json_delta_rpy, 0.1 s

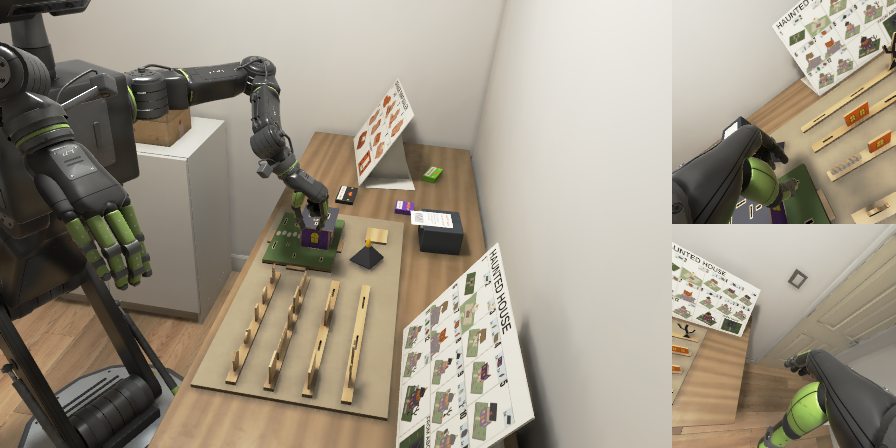R 534 -227 428, 0 0 -100, 100 0 0, 96, tips 15 -12 123, 21 106 124, 4 106 125, -13 107 122, -28 104 102. L 421 361 146, 5 -2 -100, -90 -43 -4, 12, tips 15 -28 125, 16 -68 126, 6 -44 75, -10 -41 66, -21 -39 59. Base. Camera 1039 -524 806, -45 73 -52, 83 56 7

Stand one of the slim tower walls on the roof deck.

{"left": {"position": {"x": 7.7, "y": -16.4, "z": -1.2}, "rotation": {"roll": 0.0, "pitch": 0.5, "yaw": 0.1}, "grip": 0.05, "thumb": {"thumb_x": -0.9, "thumb_y": 2.7, "thumb_z": 2.0}, "index": {"index_x": -1.0, "index_y": -2.4, "index_z": 2.1}, "ring": {"ring_x": 0.0, "ring_y": 1.0, "ring_z": 1.0}}}
